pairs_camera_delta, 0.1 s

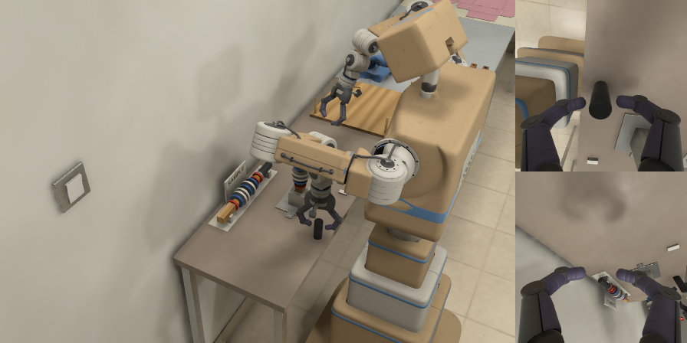R 250 -179 1980, -36 82 45, 43 57 -70, 41, tips 0 -29 130, 0 28 130. L 187 173 1717, 2 77 64, -94 -19 27, 41, tips 0 29 130, 0 -29 130. Base. Camera 1275, -2 -77 -64

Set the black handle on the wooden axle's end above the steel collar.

R: position x=+0 y=+0 z=+0 grip=-1 thumb thumb_x=+0 thumb_y=+0 thumb_z=+0 index index_x=+0 index_y=+0 index_z=+0 | L: position x=+1 y=+4 z=+3 rotation rx=+0.2 ry=-0.1 rz=+0.1 thumb thumb_x=+0 thumb_y=+0 thumb_z=+0 index index_x=+0 index_y=+0 index_z=+0 | base forward=+0 left=+0 turn_left=+0.0
